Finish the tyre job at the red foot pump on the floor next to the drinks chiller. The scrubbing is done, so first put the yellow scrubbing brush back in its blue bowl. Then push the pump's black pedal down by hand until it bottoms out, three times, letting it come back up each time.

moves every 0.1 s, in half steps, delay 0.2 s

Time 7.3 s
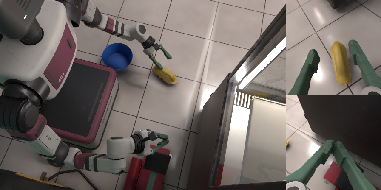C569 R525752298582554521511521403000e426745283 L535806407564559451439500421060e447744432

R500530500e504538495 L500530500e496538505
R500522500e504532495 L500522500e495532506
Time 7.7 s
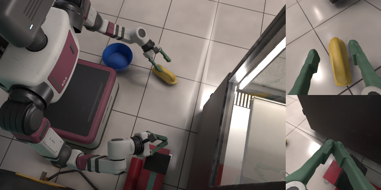C569 R525759298582554521511521403000e426754283 L535814407564559451439500421060e447752433

hold
hold
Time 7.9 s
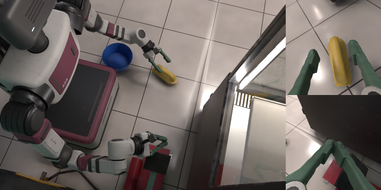C569 R525760298582554521511521403000e426757282 L535815407564559451439500421060e447755434

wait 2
L504514495
L510530490
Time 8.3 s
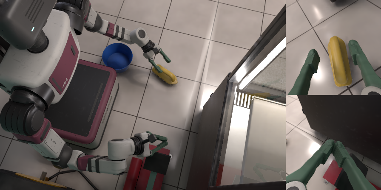C569 R525760298582554521512521403000e426756283 L535815407564559451439500421060e447754433

L516546487498498499500
L518554487497498500460
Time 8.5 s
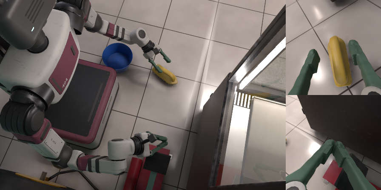C569 R525760298582554521512521403000e426756283 L535816407564559451439500421060e447755432

L516548487500500500460
L510534490502500501460
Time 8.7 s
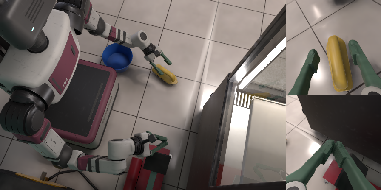C569 R525760298581554521511521403000e426756283 L537823405564558450439499421060e455756425

L504518495
L501504498502500501460
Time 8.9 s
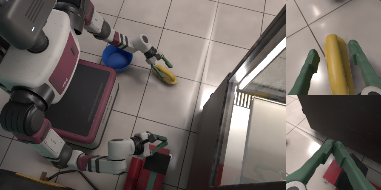C569 R525760298581554521511521403000e426756283 L539826404564558450439499421059e458756423

L500500500502500501460
L500500503500500500463
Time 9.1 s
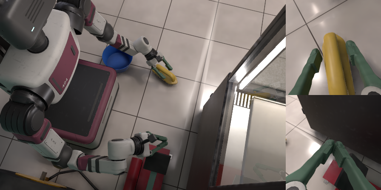C569 R525760298581554521511521403000e426756283 L539829403564558450439499421041e460756421

hold
L500500500
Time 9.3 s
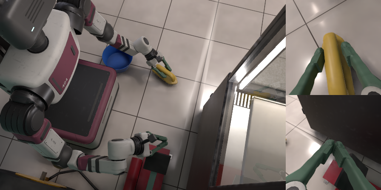C569 R525760298582554521511521403000e426756283 L539828403564559450439499421028e460756421

hold
hold
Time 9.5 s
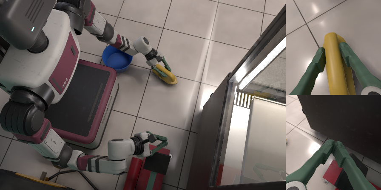C569 R525760298582554521511521403000e426756283 L539828403564558450439499421025e460756421

L496486502500502497500
L490468502498502496500
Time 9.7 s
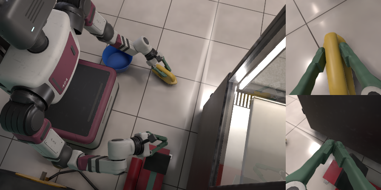C569 R525760298581554521511521403000e426756283 L539828403564558450439499421025e460756421

L475446508498504493500
L457430515498506493500
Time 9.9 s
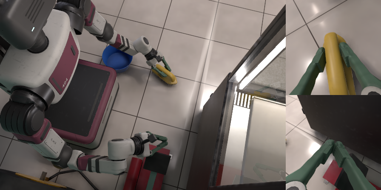C569 R525761298581554521511521403000e426756283 L539827403564558450439500421025e459756422

L435424520501506496500
L416428525503506500500
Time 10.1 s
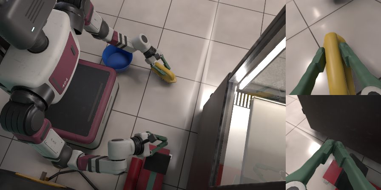C569 R525761298581554521511521403000e426756283 L536822404565557449438501422024e452756427

L402438529506504505500
L397448530509504508500
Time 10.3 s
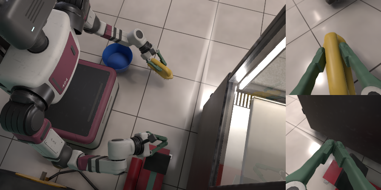C569 R525761298582554521512521403000e426756283 L529814406565556448436502423024e441754434

L392458532513504513500
L388466534518506519500
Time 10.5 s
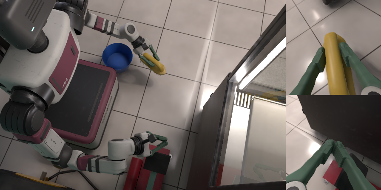C569 R525760298582554521512521403000e426756283 L516805411562560450435504424024e425746445

L386476534523512526500
L386486534528518533500
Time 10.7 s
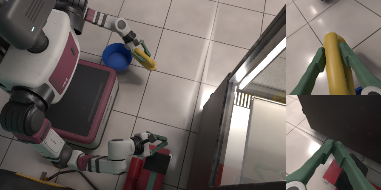C569 R525760298582554521512521403000e426756283 L507802413560564452434504425024e420742448

L398498531530520537500
L416506528528518538500
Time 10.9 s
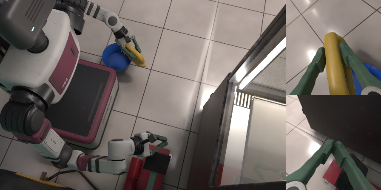C569 R525760298582554521512521403000e426756283 L494799417551574456431505428024e414732456

L443508523525512530500
L466506516518508519500
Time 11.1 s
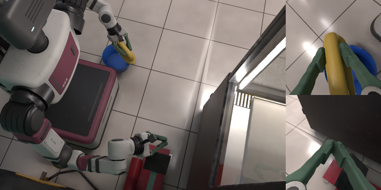C569 R525760298582554521511521403000e426756283 L482798420538584462426503433024e414723463

L485502509
L496500505
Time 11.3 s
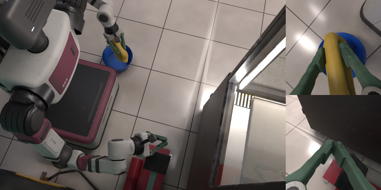C569 R525761298582554521511521403000e426756283 L475799423525592470422501438024e417719466

L499500502502500501500
hold
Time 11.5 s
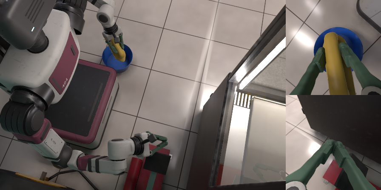C569 R525761298582554521511521403000e426756283 L474799424522593471421500439024e418718467

hold
L500516500
